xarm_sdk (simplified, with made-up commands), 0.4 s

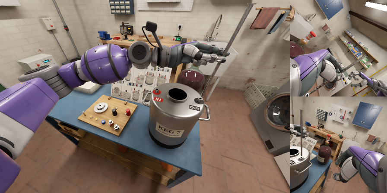R 435 -315 392, 17 32 -93, 97 10 22, 27, tips 15 26 124, 24 67 126, 6 68 125, -10 40 67. L 487 -82 424, -38 -93 -2, -93 38 -3, 4, tips 15 -36 124, 24 -55 125, 7 -55 125, -11 -42 57. Base. Head 18 43. Camera 176 26 523, 70 23 -68, 32 -95 0
right.set_servo_cartesian([435.5, -314.6, 391.9, 166.9, -16.9, 99.9])
right.set_gripper_position(235)
right.move_thumb(14.9, 26.1, 124.3)
right.move_index(23.9, 67.5, 125.6)
right.move_middle(6.0, 67.7, 125.4)
right.move_ring(-9.9, 40.1, 66.6)
left.set_servo_cartesian([487.4, -81.7, 424.4, -119.9, -88.2, -172.2])
left.set_gripper_position(33)
left.move_thumb(14.9, -36.1, 123.9)
left.move_index(23.5, -54.9, 125.2)
left.move_middle(6.7, -54.7, 125.3)
left.move_ring(-10.6, -42.2, 56.8)
base.move(0.0, 0.0, 0.0)
head.move(18.5, 42.6)

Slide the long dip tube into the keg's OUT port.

right.set_servo_cartesian([435.6, -314.6, 392.3, 166.9, -16.9, 99.9])
right.move_thumb(15.1, 26.3, 124.3)
right.move_ring(-9.2, 40.1, 66.2)
left.set_servo_cartesian([488.6, -82.1, 417.9, -169.8, -88.5, -122.3])
left.set_gripper_position(0)
left.move_thumb(16.1, -43.2, 121.7)
left.move_index(23.0, -51.8, 124.1)
left.move_middle(6.3, -51.2, 123.7)
left.move_ring(-10.7, -42.2, 56.7)
base.move(-0.2, 0.1, 0.0)
